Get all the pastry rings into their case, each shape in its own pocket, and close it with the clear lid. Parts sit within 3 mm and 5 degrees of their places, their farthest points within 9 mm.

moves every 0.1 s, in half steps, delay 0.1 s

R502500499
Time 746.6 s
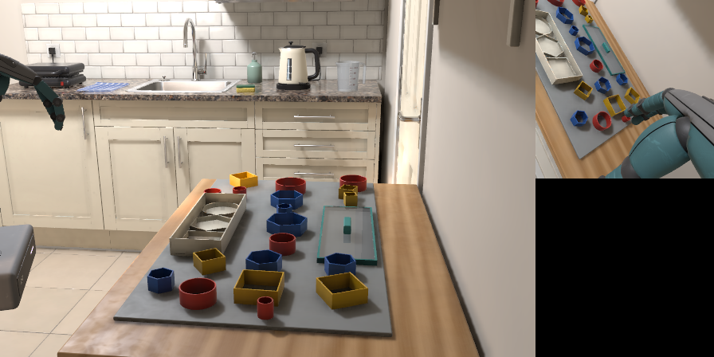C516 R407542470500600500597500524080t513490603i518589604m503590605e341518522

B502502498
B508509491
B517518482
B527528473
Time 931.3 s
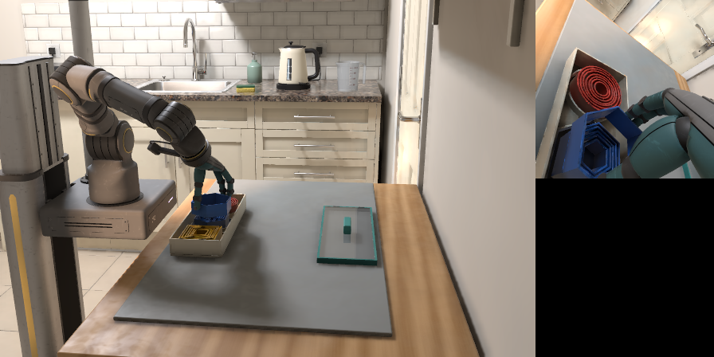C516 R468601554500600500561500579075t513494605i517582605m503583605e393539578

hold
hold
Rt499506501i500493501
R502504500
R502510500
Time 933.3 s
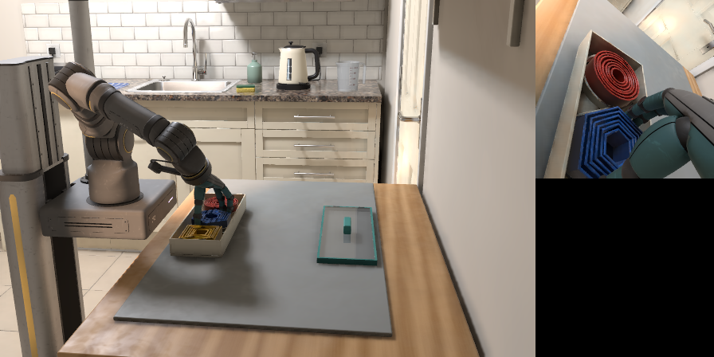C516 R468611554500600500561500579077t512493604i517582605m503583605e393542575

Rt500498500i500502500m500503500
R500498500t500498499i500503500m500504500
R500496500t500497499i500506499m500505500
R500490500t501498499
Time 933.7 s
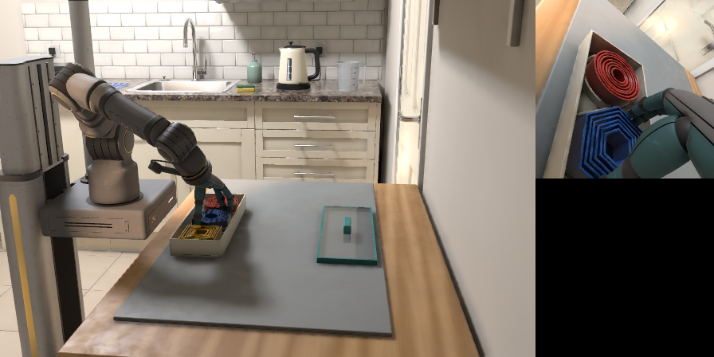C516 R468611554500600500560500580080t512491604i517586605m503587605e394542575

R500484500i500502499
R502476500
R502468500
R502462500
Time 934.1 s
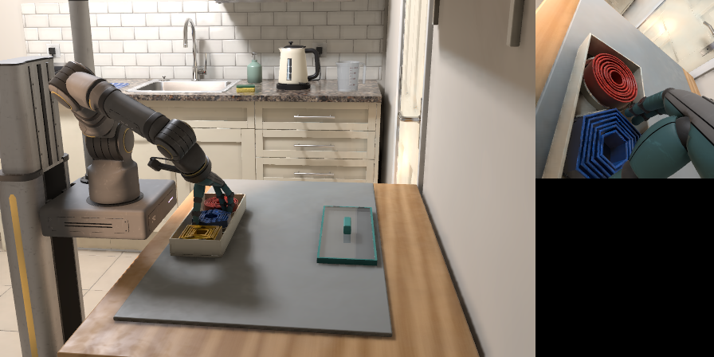C516 R468609554500600500560500580080t513490603i517589604m503589605e393542575

R500468500
hold
hold
hold
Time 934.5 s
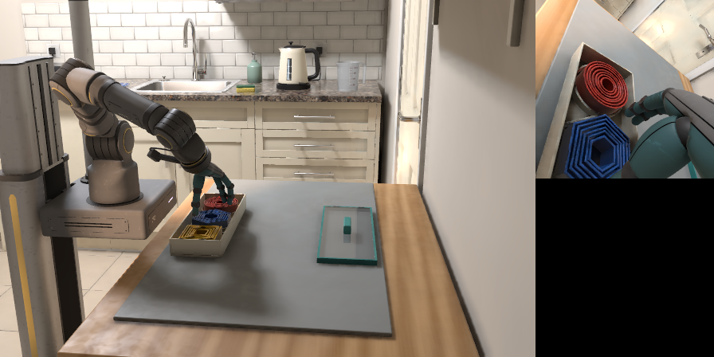C516 R468604554500600500560500580080t513490603i517589604m503589605e393540577

hold
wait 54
R518496514498498498500t500510502i500490502m500495500
R538492529496494497500m500490500
R567490552493488493500t500507502i500495501m501500500
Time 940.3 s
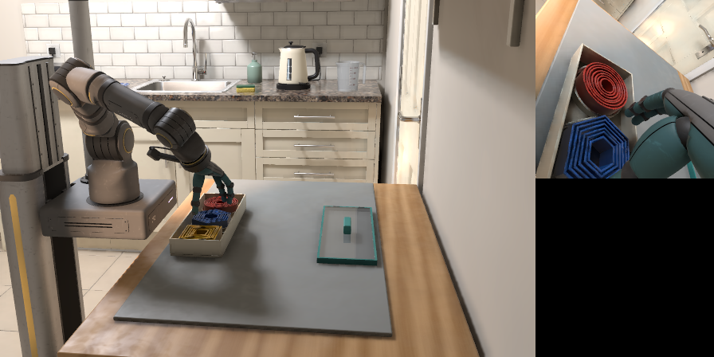C516 R468604554501600500560500580080t513493604i517584605m503587605e394540577

R587492568493484489500t500509501i500496501m501500500
R601496580492482487500t500502500i500499500m500497500
R607498585492480485500i500499500m500497500
R612500589492480485500t500504500i500497500m500496500
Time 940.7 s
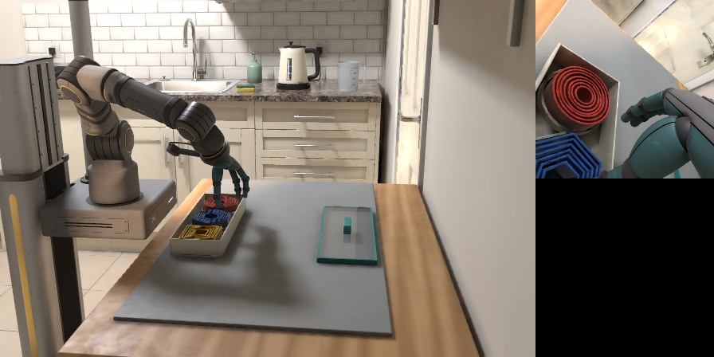C516 R481603564506600496553500585067t513501605i517579606m504583605e401539578

R612500591492480485500t500499500i500500499m500497500
R612500591492480483500t500502500i501500500m500499500
R612498591492480483500t500497500i500501500m500498500
R612498591494480483500
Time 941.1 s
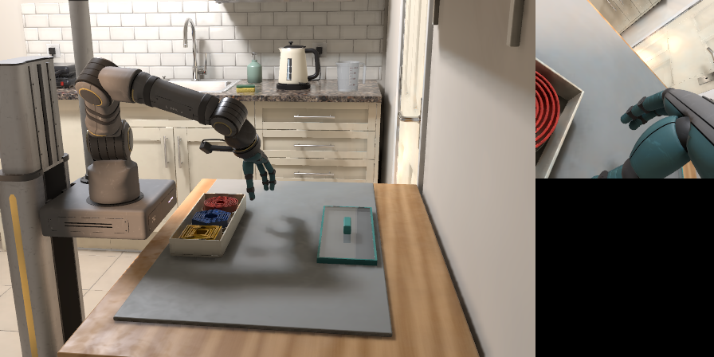C516 R498603577514599493544500590065t513502605i518579605m504580605e411541578

R612498589494480483500
R612500589494480483500
R612500589494480483500
R612500589494480483500
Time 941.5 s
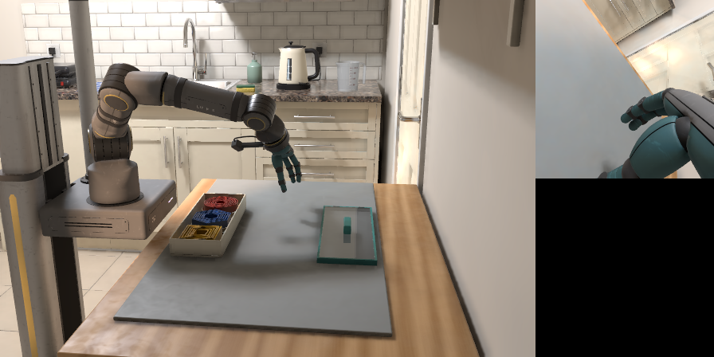C516 R513603589522597491535500593067t513500605i517579606m504579605e420544579

R612498589496480482500
R612500589496480482500
R610500587496480482500
R603500582496482484500
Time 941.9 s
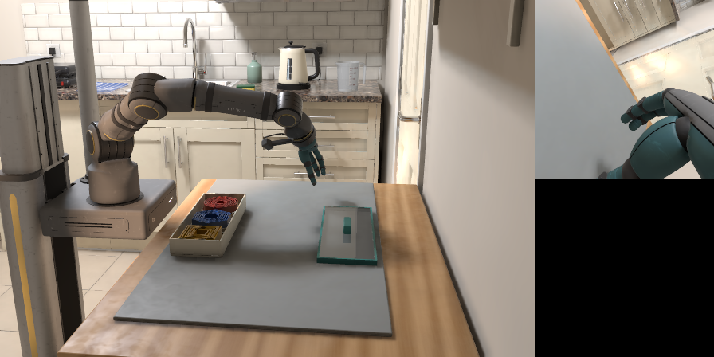C516 R533603604532594492524500597067t513499605i517579606m504579605e438552587

R592500573498484484500
R574500559499486488500
R556500545499490490500
R536500528
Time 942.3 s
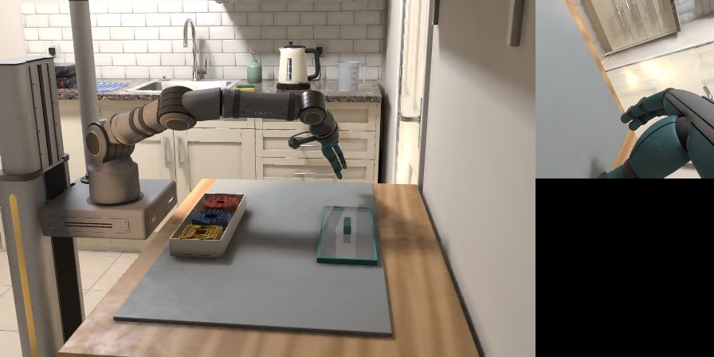C516 R546603614539592494516500599067t513499605i517579606m504579605e448559594

hold
hold
hold
hold
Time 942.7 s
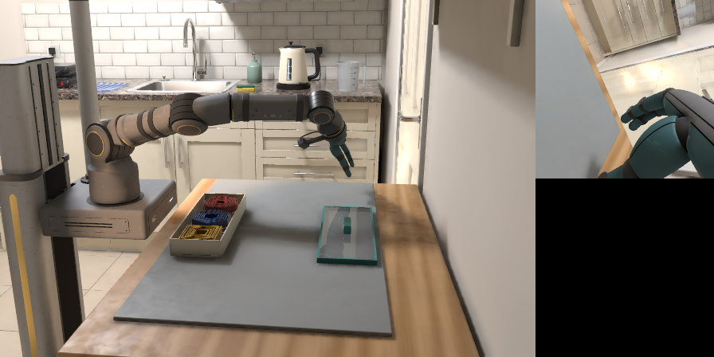C516 R550603618542591494514500599067t513500605i517579606m504579605e452563599

hold
B500497500
B500489500
B500477500
B499464500
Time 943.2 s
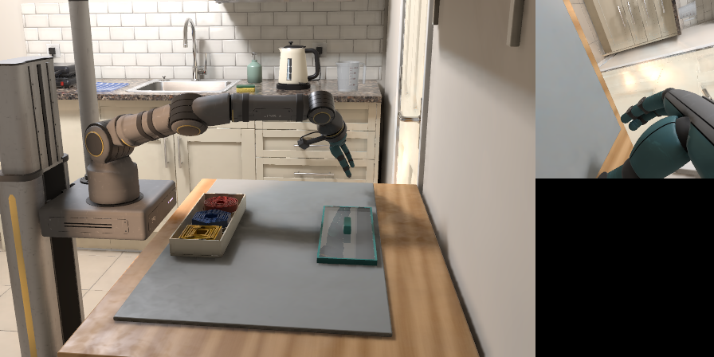C516 R550603614542591494514500599067t513500605i517579606m504579605e452563595

B499452500
B499442499
B499435499
B499431500
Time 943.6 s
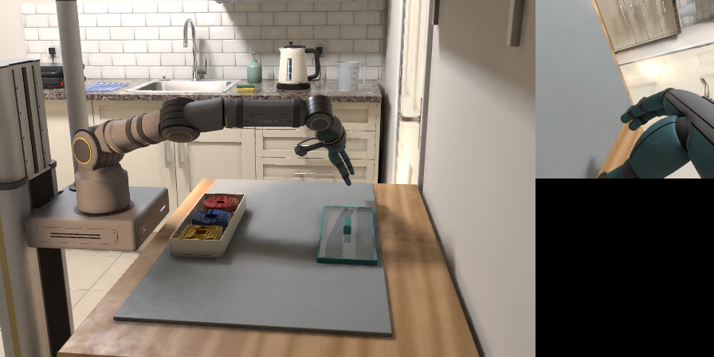C516 R547603592542591494514500599067t513500605i517579606m504579605e449563574

B499429500
B499429500
B499432499
B499438500
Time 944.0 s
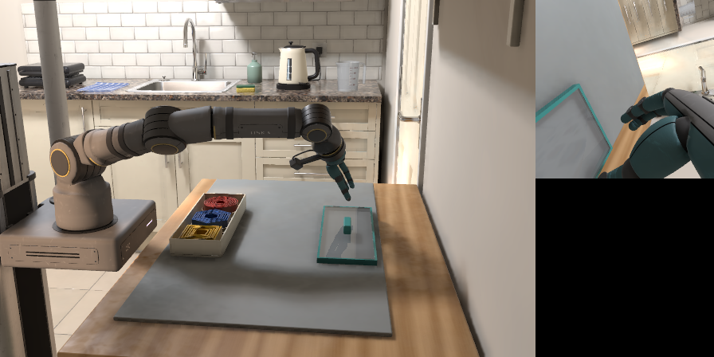C516 R543603568542591494514500599067t513500605i517579606m504579605e446563553

B499447500
B499457500
B499468499
B500480500
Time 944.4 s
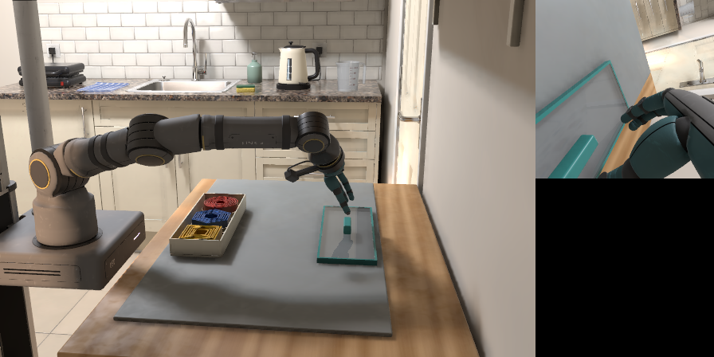C516 R540603546542591494514500599067t513500605i517579606m504579605e442563528

hold
hold
hold
hold
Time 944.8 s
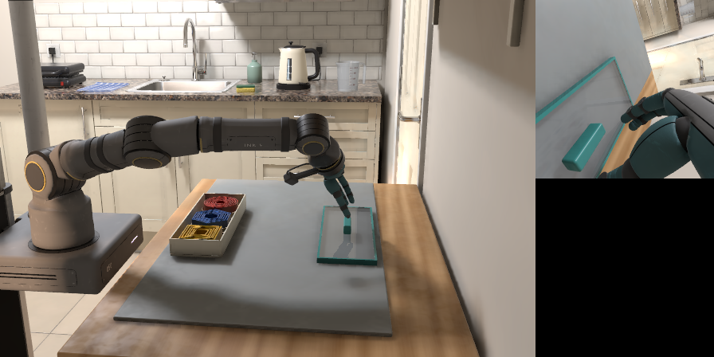C516 R540603545542591494514500599067t513500605i517579606m504579605e442563526

hold
R500514498
R498530498500498500500
R498544498
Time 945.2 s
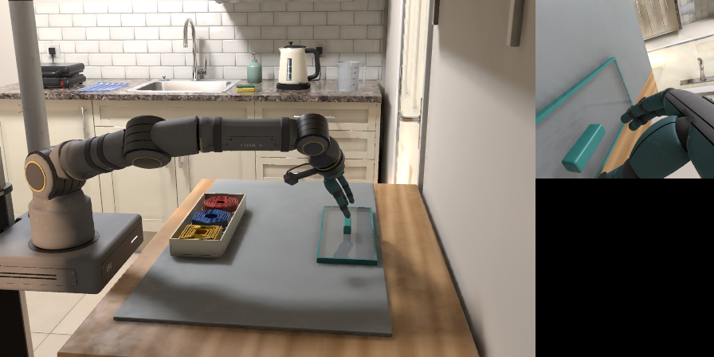C516 R540604544542591494514500599067t513500605i517579606m504579605e442563526

R500548498
R500542500
R500532498
hold
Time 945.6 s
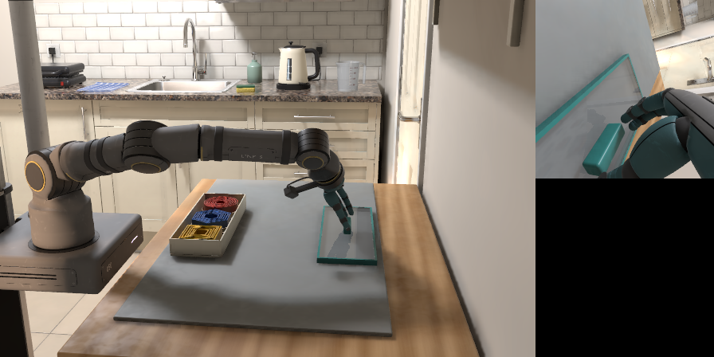C516 R540610544542591494513500599067t513500605i517579606m504579605e442565524

hold
R500502500
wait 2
Rt500503500i500496500m500495500
Rt500509500i500491500m500490500
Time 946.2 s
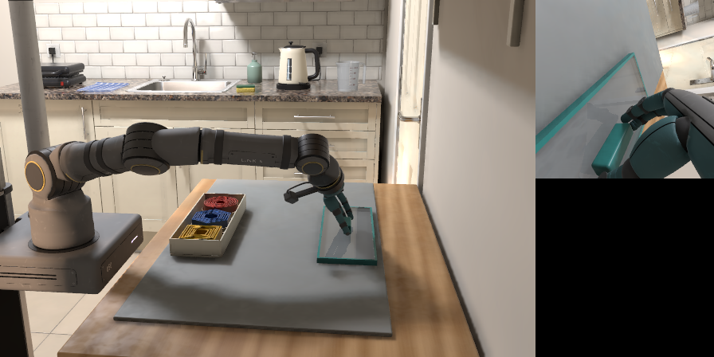C516 R540612544542591495513500599067t513500605i517579606m504579605e442565524

Rt500502500i500499500m500499500
Rt500506500i500497500m500499500
Rt500500499i500498500m500496500
Rt500502500i500497500m500495500
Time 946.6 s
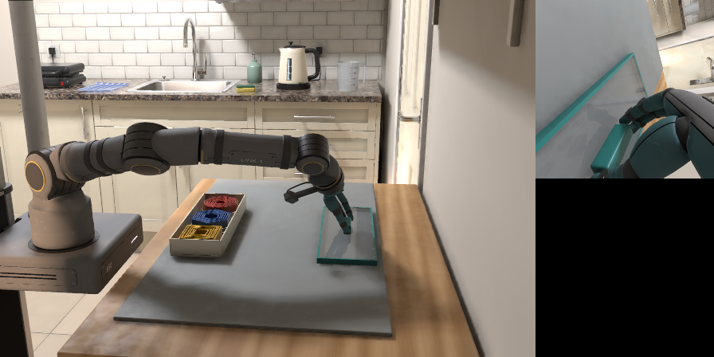C516 R540612544542591495513500599058t513504605i517574606m504575606e442565524

Rt500497500i500497500
Rt500503500i500500499m500501500
Rt500509500i500498500m500500499
Ri500498500m500499499
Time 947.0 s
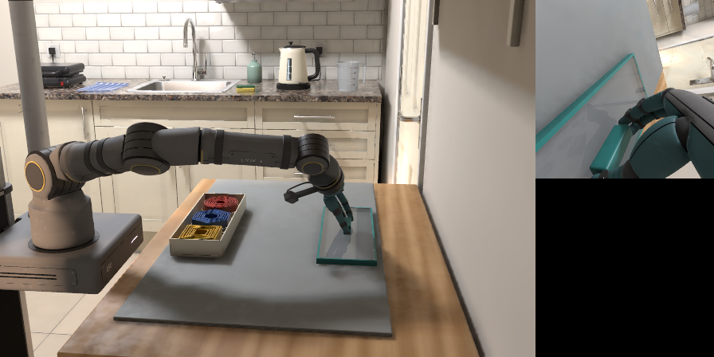C516 R540612544542591494513500599054t513504605i517572605m504572606e442565524

R500486500i500495500m500496499
R500462500i500494500
R488434502
R466412504
